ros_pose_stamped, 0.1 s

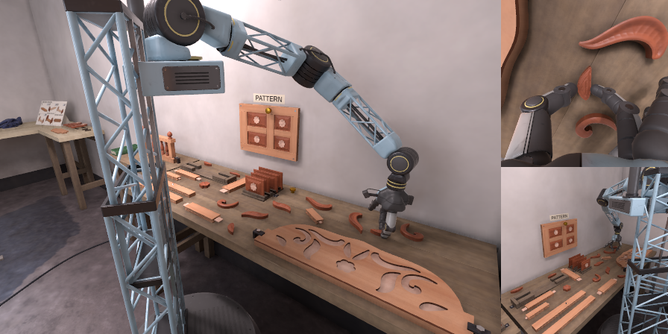R 748 -104 7, -4 5 -100, 47 88 3, 23, tips 0 -25 176, 30 125 156, 0 21 179, -30 125 157. Camera 85 -830 584, 20 92 -35, 98 -22 -2
pose: {position: {x: 0.7484, y: -0.1045, z: 0.0070}, orientation: {x: -0.239, y: -0.970, z: -0.021, w: 0.028}}
gripper: {position: 0.0226}
thumb: {thumb_x: 0.0000, thumb_y: -0.0248, thumb_z: 0.1759}
index: {index_x: 0.0303, index_y: 0.1250, index_z: 0.1565}
middle: {middle_x: 0.0000, middle_y: 0.0211, middle_z: 0.1786}
ring: {ring_x: -0.0303, ring_y: 0.1246, ring_z: 0.1569}

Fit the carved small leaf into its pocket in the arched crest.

pose: {position: {x: 0.7483, y: -0.1045, z: 0.0068}, orientation: {x: -0.239, y: -0.970, z: -0.021, w: 0.028}}
gripper: {position: 0.0069}
thumb: {thumb_x: 0.0000, thumb_y: -0.0219, thumb_z: 0.1748}
index: {index_x: 0.0303, index_y: 0.1180, index_z: 0.1625}
middle: {middle_x: 0.0000, middle_y: 0.0152, middle_z: 0.1765}
ring: {ring_x: -0.0303, ring_y: 0.1176, ring_z: 0.1629}
